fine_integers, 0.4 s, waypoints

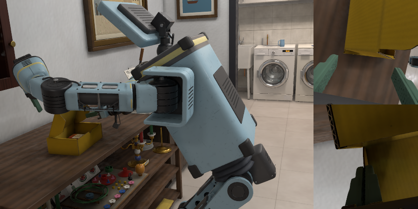R 565 -113 917, 96 2 -27, -2 100 -2, 2. L 611 127 1014, -9 -35 -93, -99 7 7, 85. Base. Camera -244 1238 1344, 31 -92 -25, -95 -31 -5
56544,-11317,91719,-324,18433,-26,196,61055,12672,101416,19289,-20413,2812,8512,0,0,0

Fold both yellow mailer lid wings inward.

56474,-11309,91420,-435,18531,-177,46,62401,13116,94559,19302,-20410,2798,8512,3,-6,0
